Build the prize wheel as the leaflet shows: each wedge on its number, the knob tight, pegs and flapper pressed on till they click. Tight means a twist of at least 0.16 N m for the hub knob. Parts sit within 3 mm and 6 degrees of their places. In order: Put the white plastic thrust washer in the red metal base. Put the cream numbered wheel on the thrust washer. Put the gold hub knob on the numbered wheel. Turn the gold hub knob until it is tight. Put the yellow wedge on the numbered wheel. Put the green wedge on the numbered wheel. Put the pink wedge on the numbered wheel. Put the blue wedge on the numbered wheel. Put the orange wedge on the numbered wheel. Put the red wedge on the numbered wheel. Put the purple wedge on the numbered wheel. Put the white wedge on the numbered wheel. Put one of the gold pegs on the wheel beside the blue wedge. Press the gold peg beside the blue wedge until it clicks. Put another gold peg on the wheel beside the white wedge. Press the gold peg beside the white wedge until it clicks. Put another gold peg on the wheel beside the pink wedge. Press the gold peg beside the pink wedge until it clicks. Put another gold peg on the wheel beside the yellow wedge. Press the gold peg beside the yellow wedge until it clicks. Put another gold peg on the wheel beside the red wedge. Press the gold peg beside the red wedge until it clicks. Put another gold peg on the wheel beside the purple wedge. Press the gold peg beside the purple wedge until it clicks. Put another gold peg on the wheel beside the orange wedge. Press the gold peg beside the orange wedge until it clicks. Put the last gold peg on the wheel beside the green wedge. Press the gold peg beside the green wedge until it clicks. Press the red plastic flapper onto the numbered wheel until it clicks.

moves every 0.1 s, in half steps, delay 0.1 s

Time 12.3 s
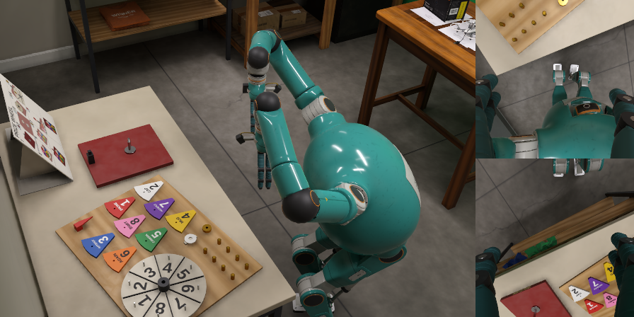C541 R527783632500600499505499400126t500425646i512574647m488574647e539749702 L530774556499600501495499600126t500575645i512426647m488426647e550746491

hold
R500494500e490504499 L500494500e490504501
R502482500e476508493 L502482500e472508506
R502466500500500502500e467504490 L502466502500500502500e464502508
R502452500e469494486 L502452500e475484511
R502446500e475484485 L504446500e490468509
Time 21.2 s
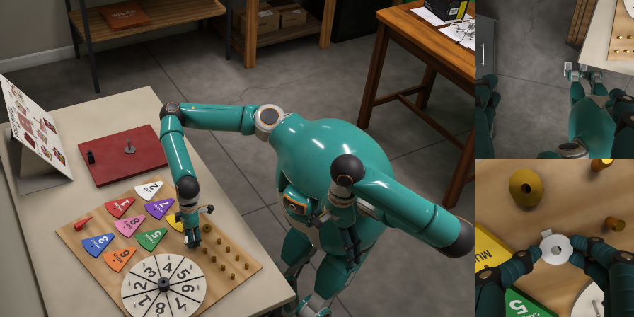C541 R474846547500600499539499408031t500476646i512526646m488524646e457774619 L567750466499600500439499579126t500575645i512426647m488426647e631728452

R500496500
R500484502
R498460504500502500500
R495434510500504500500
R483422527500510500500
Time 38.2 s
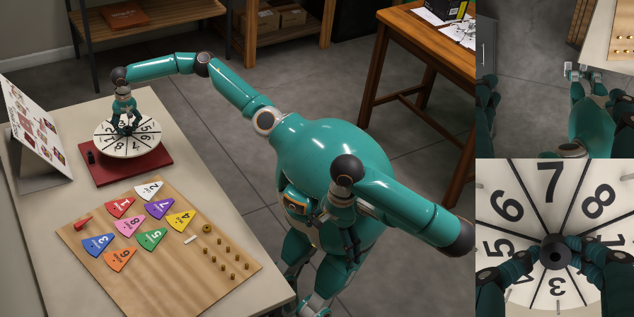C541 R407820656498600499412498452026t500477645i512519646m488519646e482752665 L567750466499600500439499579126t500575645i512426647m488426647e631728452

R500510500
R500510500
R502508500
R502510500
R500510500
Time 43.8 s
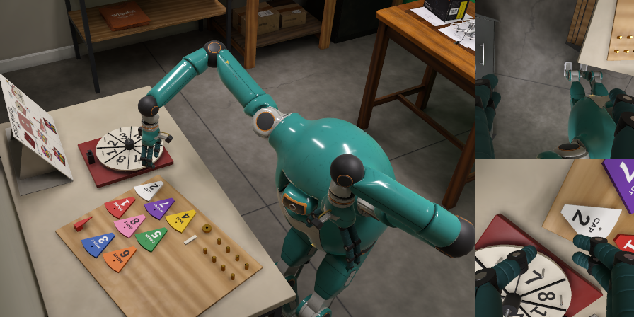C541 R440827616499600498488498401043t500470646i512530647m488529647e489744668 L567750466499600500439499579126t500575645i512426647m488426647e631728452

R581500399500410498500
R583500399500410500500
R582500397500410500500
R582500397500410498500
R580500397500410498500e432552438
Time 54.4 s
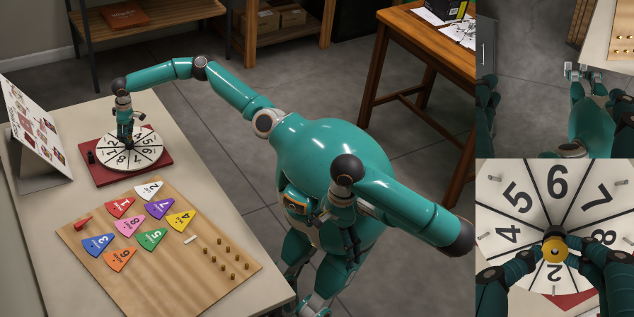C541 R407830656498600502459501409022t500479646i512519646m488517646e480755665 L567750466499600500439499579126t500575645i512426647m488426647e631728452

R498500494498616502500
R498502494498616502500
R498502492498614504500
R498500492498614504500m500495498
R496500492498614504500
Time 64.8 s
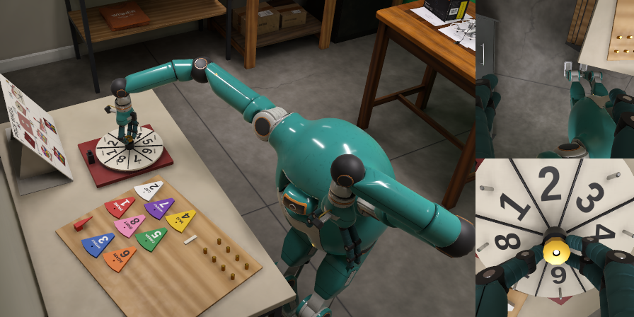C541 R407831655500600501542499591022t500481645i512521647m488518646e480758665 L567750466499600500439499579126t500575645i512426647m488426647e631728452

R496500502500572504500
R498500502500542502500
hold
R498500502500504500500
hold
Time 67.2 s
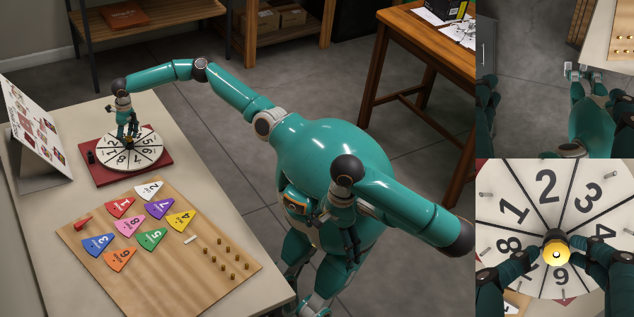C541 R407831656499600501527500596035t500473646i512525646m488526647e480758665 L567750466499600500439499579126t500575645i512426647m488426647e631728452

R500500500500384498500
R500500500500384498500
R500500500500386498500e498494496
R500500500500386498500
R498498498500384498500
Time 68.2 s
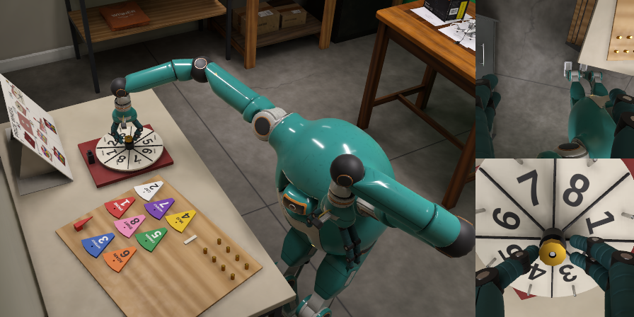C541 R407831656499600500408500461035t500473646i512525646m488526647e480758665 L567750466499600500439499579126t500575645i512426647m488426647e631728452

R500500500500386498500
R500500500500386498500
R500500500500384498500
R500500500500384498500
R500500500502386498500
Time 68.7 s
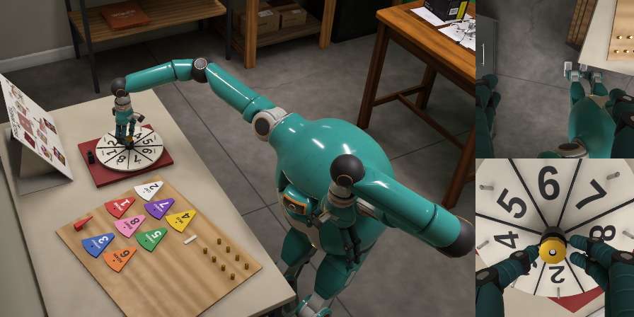C541 R407831656500600500489500401035t500473646i512525646m488526647e480758665 L567750466499600500439499579126t500575645i512426647m488426647e631728452

R500500500502386498500
R500502500500384498500
R500502500500384498500
R500500500500386498500
R500498500500404498500
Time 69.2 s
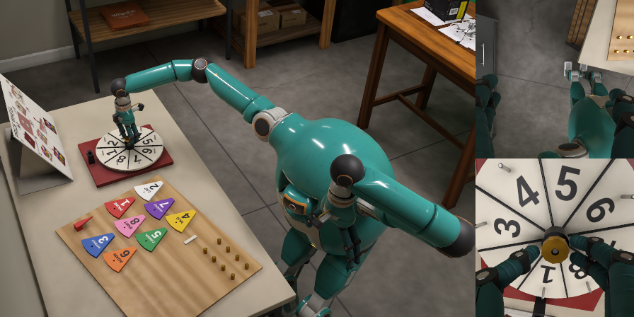C541 R406831656499600501575501434035t500473646i512525646m488526647e480758665 L567750466499600500439499579126t500575645i512426647m488426647e631728452

R500500500500428498500
R500500500500458500500
hold
R500500500500498500500
hold
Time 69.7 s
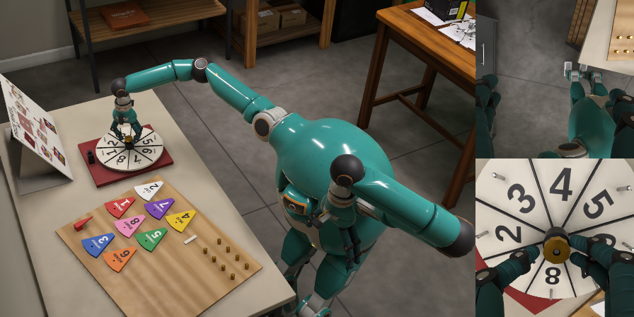C541 R406831656499600501599501485035t500473646i512525646m488526647e480758665 L567750466499600500439499579126t500575645i512426647m488426647e631728452

Rt500503500i500498500m500497500
Rt500505500i500495500m500495500
Rt500505500m500495500
Rt500505500i500495500m500495500
Rt500505500i500501500m500495500
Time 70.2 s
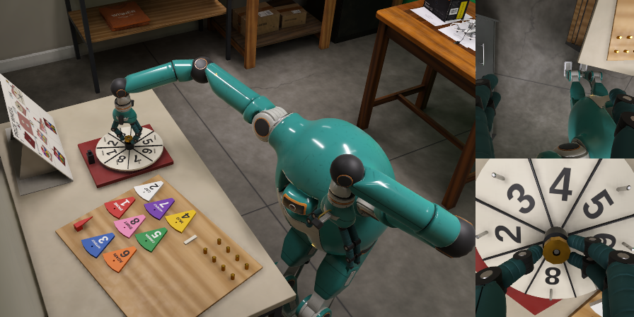C541 R407831656499600501599501484027t500478646i512523647m488521647e480758665 L567750466499600500439499579126t500575645i512426647m488426647e631728452

R500500500t500505500i500501500m500495500
Rt500500499m500498500
Rt500504498i500494499m500497499
Rt500508497i500492498m500494498
Rt500509497
R500500500500502500500
R500500500500520500500
R500500500500544500500
R500500500500572502500m500494498
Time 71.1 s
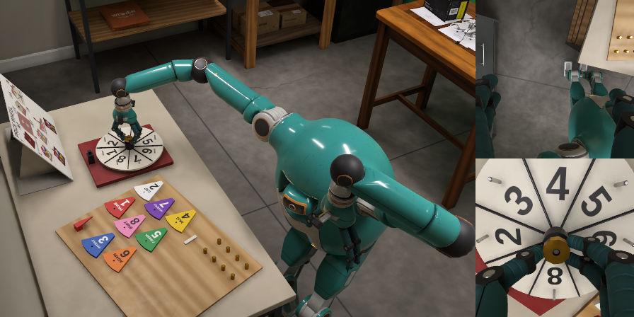C541 R406831656499600501595501469023t500480645i512521647m488518647e480758665 L567750466499600500439499579126t500575645i512426647m488426647e631728452

R500500500500598502500
R502500500500612502500
R502500498500616502500t500509497
R502500498500614504500t500510497i500493498m500494498
R500500498498614504500t500512496m500493498
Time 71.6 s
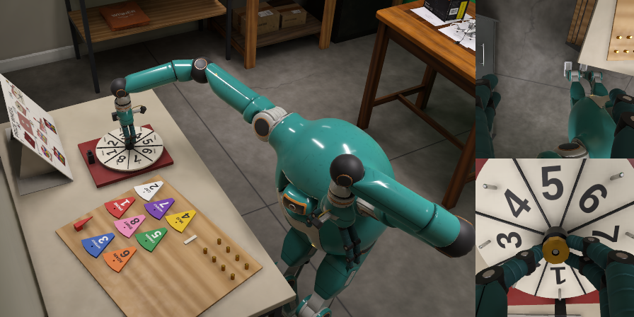C541 R407831656499600502526502404022t500480645i512521646m488517646e480758665 L567750466499600500439499579126t500575645i512426647m488426647e631728452

R500500496498616502500i500493498
R500500496498616502500
R500500496500616502500m500494498
R500500494500614504500
R500500494498614504500
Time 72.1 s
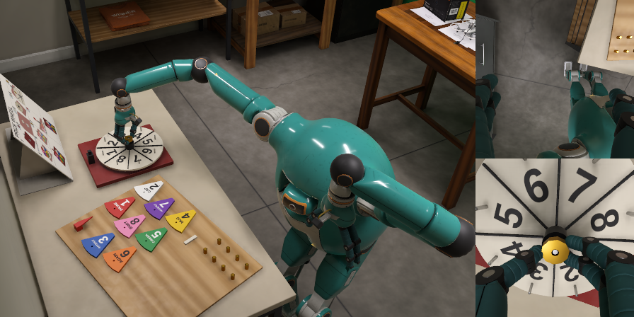C541 R407831656499600502436501424022t500480646i512520646m488517646e480758665 L567750466499600500439499579126t500575645i512426647m488426647e631728452

R498500494498616504500
R498500494498616504500
R496500494498614504500
R496500494498614504500
R496500494498616504500
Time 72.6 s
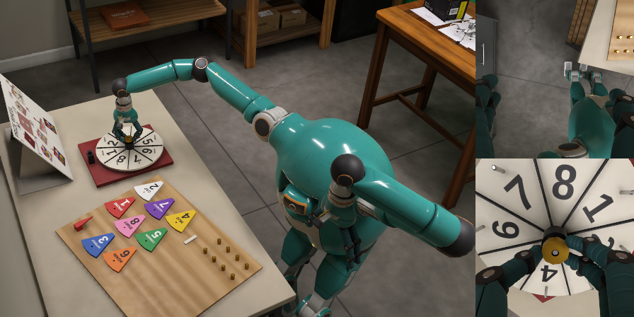C541 R407831656499600501404499530022t500480646i512520646m488517646e480758665 L567750466499600500439499579126t500575645i512426647m488426647e631728452

R494500494500616504500
R494500496500616504500
R494500496500614504500
R494500496500614506500
R494500498500616506500
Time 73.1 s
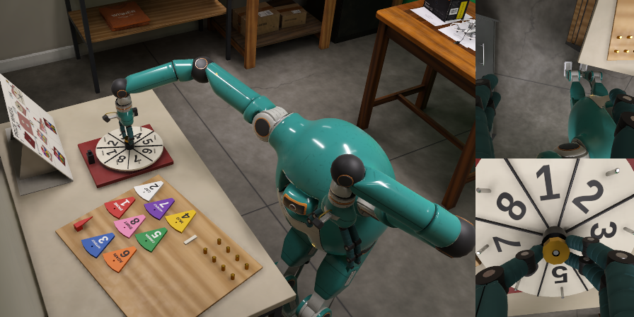C541 R407831656500600502469498595022t500480645i512521646m488518646e480758665 L568750466499600500439499579126t500575645i512426647m488426647e631728452

R494498500500616504500
R494500500500616504500
R494500500500614504500e498494496
R496498502500596504500i500491498m500491497
R496498502500572502500
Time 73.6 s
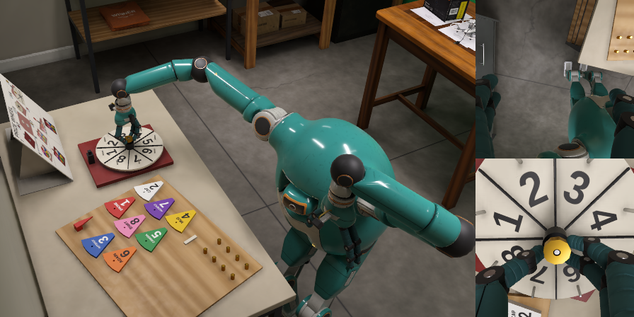C541 R407831655499600501573500569022t500481645i512522647m488519647e480757665 L567750466499600500439499579126t500575645i512426647m488426647e631727452

R498500502500542502500
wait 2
R498500502500500500500t500508497i500492497m500493497
Rt500504499i500497499m500497499
Rt500499500i500501500m500501500
Rt500498500i500502500m500502500
Rt500497500i500503500m500503500
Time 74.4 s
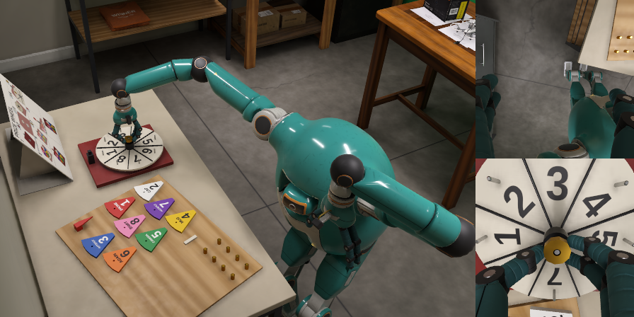C541 R407831655499600501584500554023t500481645i512523647m488519647e480757665 L567750466499600500439499579126t500575645i512426647m488426647e631728452

Rt500496500i500504500m500504500
Rt500495500m500505500
Ri500501500
Rt500497500
Ri500499500
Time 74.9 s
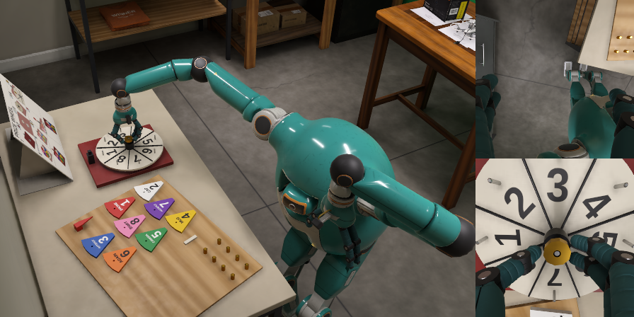C541 R407831656499600501584500554034t500475645i512527647m488525647e480757665 L567750466499600500439499579126t500575645i512426647m488426647e631728452

hold
R500500500500482500500
R500500500500456498500
R500500500500426498500
R500500500500402498500
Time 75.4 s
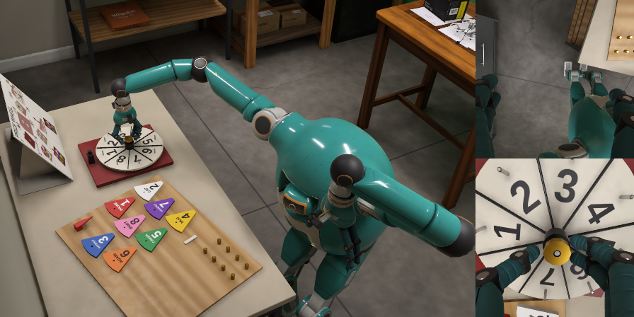C541 R407831656499600501564500577035t500473645i512526647m488526647e479757665 L567750466499600500439499579126t500575645i512426647m488426647e631728452

R500500500500388498500
R500500500502386498500
R500500500500386498500
R500500500500384498500
R500500500500384498500
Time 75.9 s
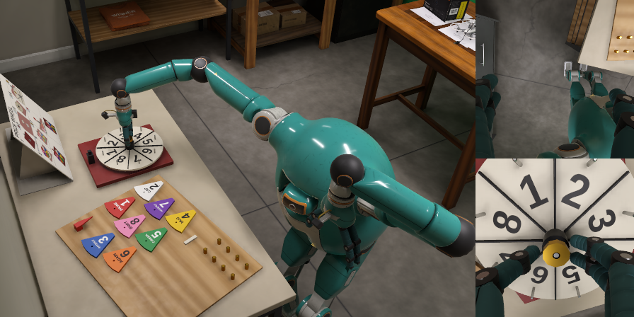C541 R407831656499600501465499594035t500473645i512526647m488526647e480757665 L567750466499600500439499579126t500575645i512426647m488426647e631728452

R500500500500384498500
R500500500500386498500
R500500500500386498500
R500500500500384498500
R500500500502384498500
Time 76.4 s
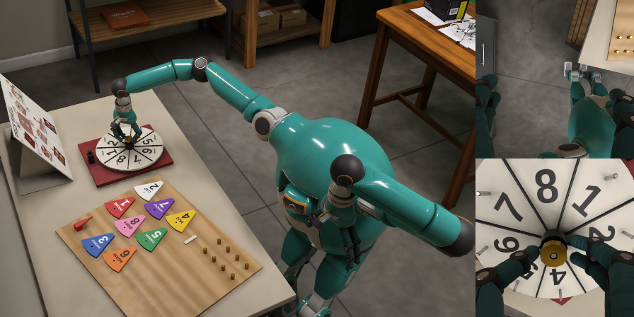C541 R407831656499600501403498525035t500473645i512526647m488526647e480757665 L567750466499600500439499579126t500575645i512426647m488426647e631728452

R500500500502386498500
R500500500500386496500
R500500502500384496500
R500500500500384498500
R500500500500384498500
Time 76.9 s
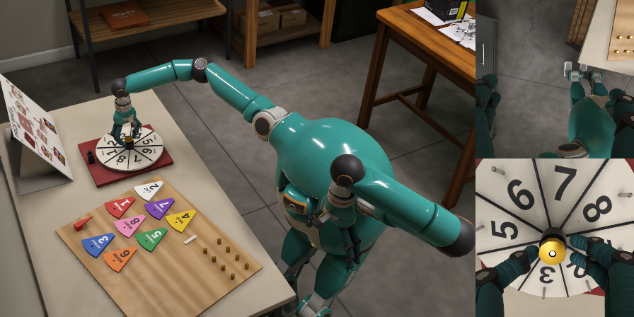C541 R407831656499600501440500420036t500473646i512526647m488526647e480758665 L567750466499600500439499579126t500575645i512426647m488426647e631728452

R500500500500386498500
R500500500502386498500
R500500500502386498500
R500500498500384496500
R500500500500384496500
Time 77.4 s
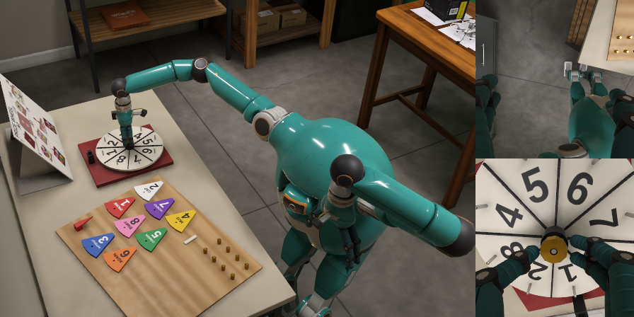C541 R407831656499600501541501409036t500473646i512526647m488526647e480759665 L567750466499600500439499579126t500575645i512426647m488426647e631728452

R500500500500384498500
R500500500500388498500
R500500500500406498500e500492496
R500500500500428500500
R500498500500458500500
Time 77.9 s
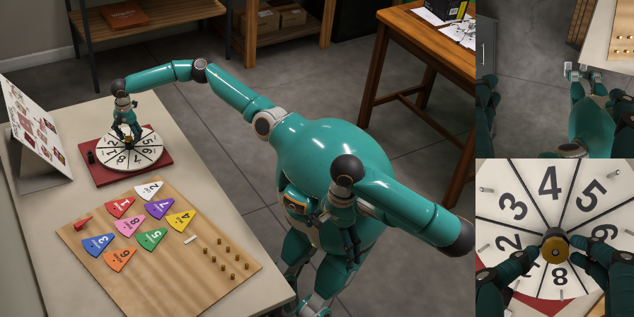C541 R406831656499600501597501477036t500473646i512526647m488526647e480758665 L567750466499600500439499579126t500575645i512426647m488426647e631728452

hold
R500500500500498500500
hold
R500500500500500500500t500503500i500497500m500497500
Rt500505500i500494500m500495500
Rt500505500m500495500
Rt500505500i500494500m500495500
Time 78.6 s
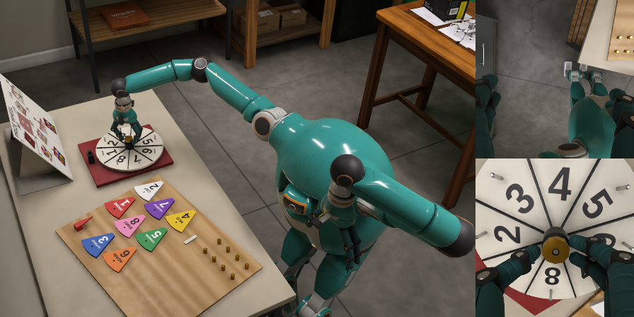C541 R407831656499600501599501484031t500475645i512524647m488524647e480757665 L567750466499600500439499579126t500575645i512426647m488426647e631728452

Rt500505500i500499500m500495500
Rt500501500m500495500
Rm500495500
Rt500503499i500496499m500499499
Rt500507498i500493498m500496498
Rt500510497i500492498m500495498
Rm500494498
R500500500500518500500i500492498
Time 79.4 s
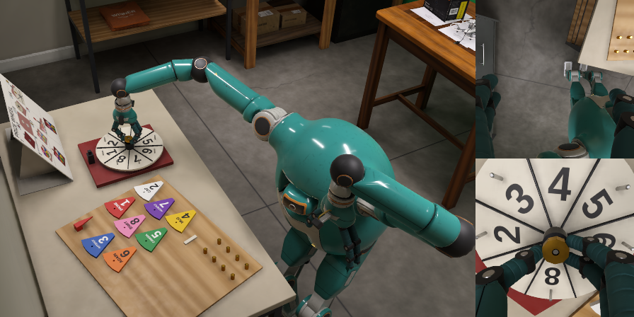C541 R407831656499600501599501484023t500480646i512521647m488518646e480758665 L567750466499600500439499579126t500575645i512426647m488426647e631728452

R500500500500544502500
R500500500500574502500t500509497
R500500500500600502500m500494498
R500500500500612502500
R500500498500614502500
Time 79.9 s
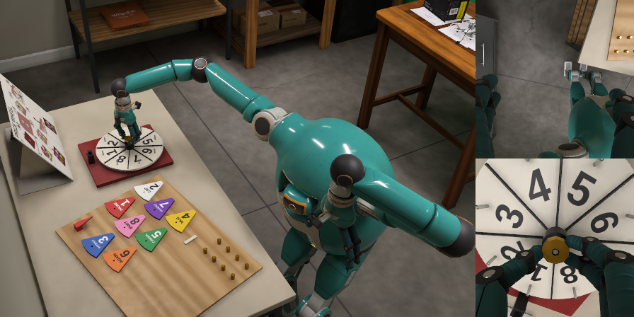C541 R407831656499600501578501437022t500480646i512521647m488517646e480758665 L567750466499600500439499579126t500575645i512426647m488426647e631728452

R500500498500614502500t500510496i500492497
R500500498500616502500t500511496i500491497m500494498
R502500498500616504500t500512495m500494498
R500500498498614504500t500512496
R500500496498614502500
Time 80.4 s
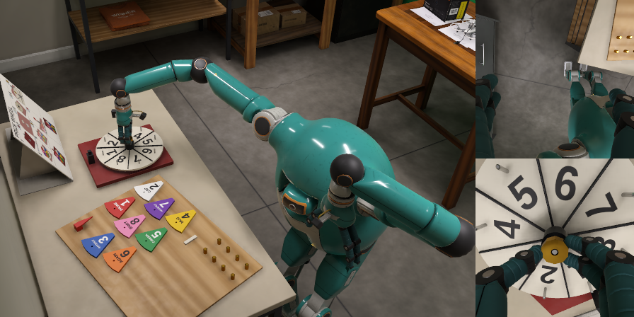C541 R407831656499600502473501404022t500479646i512520647m488516646e480758665 L567750466499600500439499579126t500575645i512426647m488426647e631728452

R500500496500616502500
R500500494500616502500
R500500494498616504500
R498500494498614504500
R498500494500614504500
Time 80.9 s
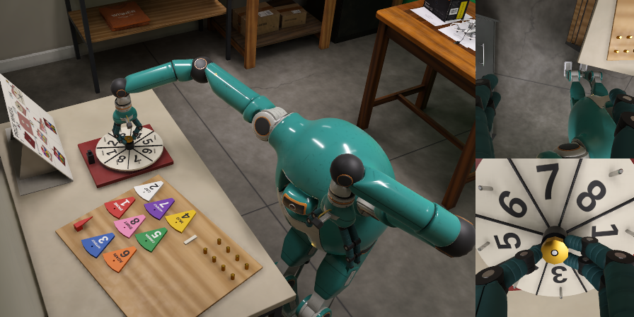C541 R407831656500600501403500477022t500479646i512519646m488516646e480758665 L567750466499600500439499579126t500575645i512426647m488426647e631728452

R496500494500614504500
R496500494498616504500
R496500494498616504500
R494500494500616504500
R494500496500614504500
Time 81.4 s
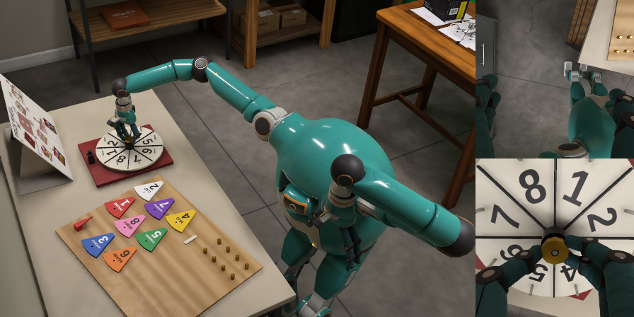C541 R407831656500600501426499567022t500479646i512520646m488517646e480757665 L567750466499600500439499579126t500575645i512426647m488426647e631728452

R494500496500614504500
R494500496500616504500
R494500498500616504500
R494500498500614504500
R494500500500614504500
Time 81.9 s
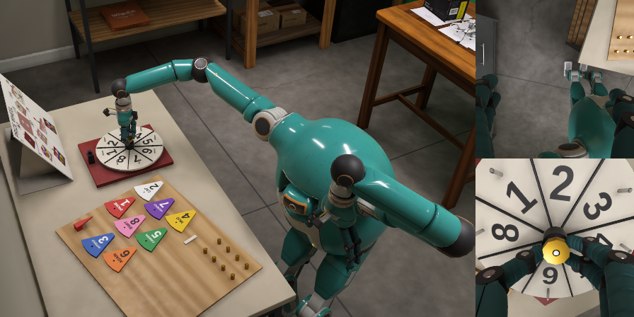C541 R407831656500600501522499597022t500480645i512521647m488518646e480758665 L567750466499600500439499579126t500575645i512426647m488426647e631728452

R494500500500596504500
R496500502502572502500
R496500502502542502500
hold
hold
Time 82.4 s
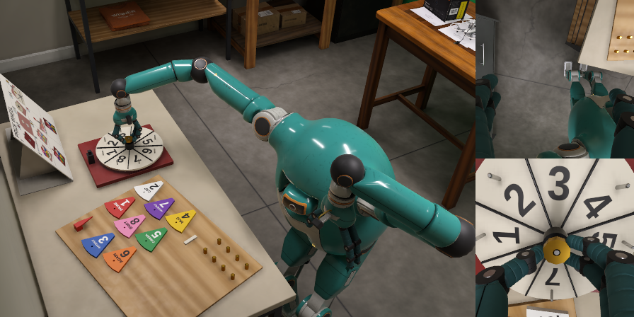C541 R407831655500600501584500554022t500481645i512521647m488518646e480758665 L567750466499600500439499579126t500575645i512426647m488426647e631728452

R498500502500500500500t500509497i500491498
Rt500504499i500496499m500497499
Rt500499500i500501500m500501500
Rt500498500i500502500m500502500
Rt500497500i500503500m500503500
Rt500496500i500504500m500504500
Rt500495500m500506500
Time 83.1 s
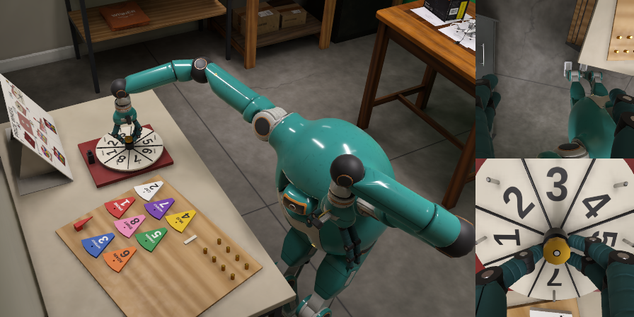C541 R407831656500600501584500554029t500477646i512525647m488522647e479758665 L567750466499600500439499579126t500575645i512426647m488426647e631728452

Ri500501500
Ri500500499m500503500
hold
R500500500500498500500
R500500500500480500500
R500500500500456500500
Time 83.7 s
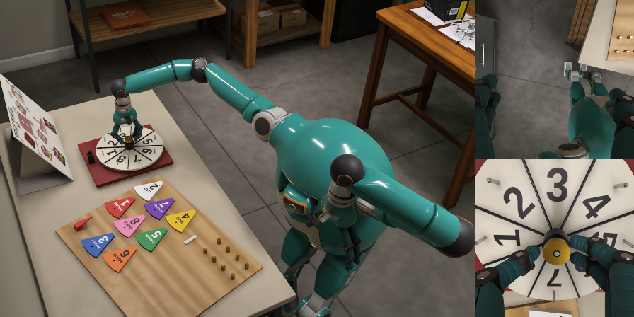C541 R407831656499600501584500554035t500474646i512526646m488526647e479758665 L567750466499600500439499579126t500575645i512426647m488426647e631728452

R500500500500426498500
R500500500500400498500
R500500500500386498500
R500500500500382496500
R500500500500384496500
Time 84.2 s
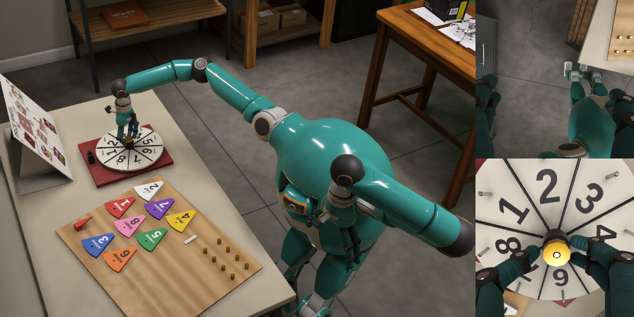C541 R407831656499600501515499599035t500474646i512526646m488526647e480758665 L567750466499600500439499579126t500575645i512426647m488426647e631728452

R500500500500384496500
R500500500500382498500
R500500500500382496500
R500500500500382496500e498496496
R500500500498382496500
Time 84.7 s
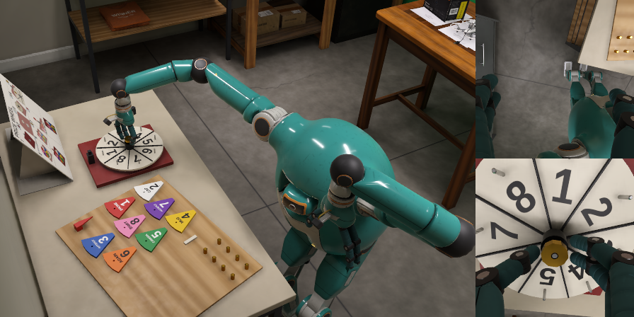C541 R407831656500600501420499560035t500474646i512526646m488526647e479758665 L567750466499600500439499579126t500575645i512426647m488426647e631728452

R500498500498384498500
R500502500500384498500
R500500500500382498500
R500500500500382496500
R500500500500382496500
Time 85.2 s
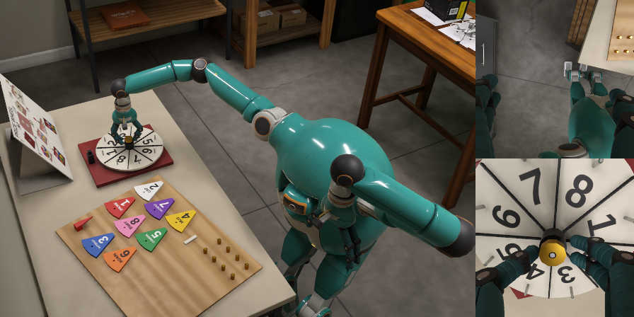C541 R407831656500600501406500467035t500473646i512526646m488526647e479758665 L567750466499600500439499579126t500575645i512426647m488426647e631728452

R500500500500382498500
R500500500500384498500
R500500500500384498500
R500500500500382496500
R500500500500384496500
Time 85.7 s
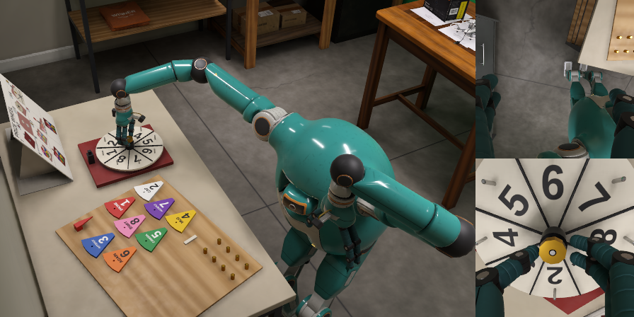C541 R407831656499600502496502400035t500473646i512526646m488526647e479758665 L567750466499600500439499579126t500575645i512426647m488426647e631728452

R500500500500402498500
R500500500500426500500
R500500500500458500500
hold
hold
